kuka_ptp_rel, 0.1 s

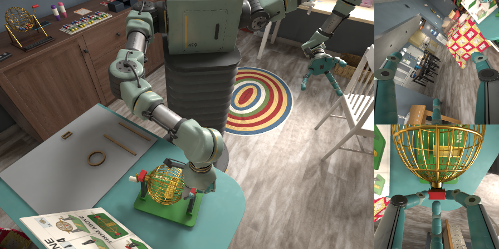R joints 88 13 -98 58 -117 99 68, 619 -91 954, -1 0 -100, -60 80 0, 21, tips 0 -24 146, 22 13 146, -5 3 138. L joints -13 119 -72 135 57 99 19, 322 442 1101, 97 -24 -7, -25 -88 -41, 142, tips 0 82 147, 71 -41 147, -71 -41 147. Torso joints 421. Base. Camera 912 -166 1591, -66 9 -74, 12 99 1

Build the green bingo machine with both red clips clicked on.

R: GRIP(6.1)
